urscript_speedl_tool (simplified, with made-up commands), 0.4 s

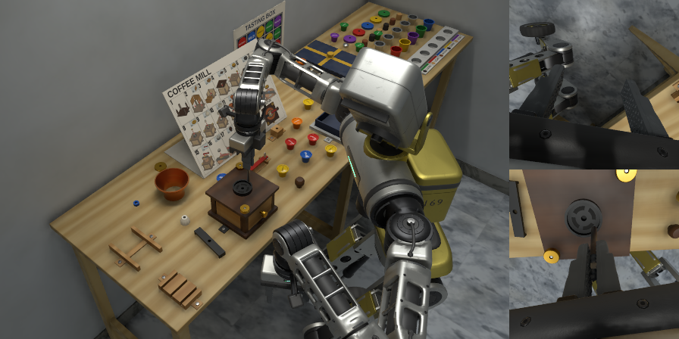R -17 942 987, 0 100 1, 50 -1 87, 7. L 70 957 578, 0 100 0, -99 0 16, 63. Base. Camera 1140, 0 70 71, 100 0 0

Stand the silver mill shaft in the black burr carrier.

right: speedl(in_tool([-0.007, -0.025, 0.008, 0.00, 0.00, 0.00]), a=5)
right: rq_move(255)
left: speedl(in_tool([0.000, 0.000, 0.000, 0.00, 0.00, 0.00]), a=5)
left: rq_move(108)
set_base([0.000, 0.000, 0.000])
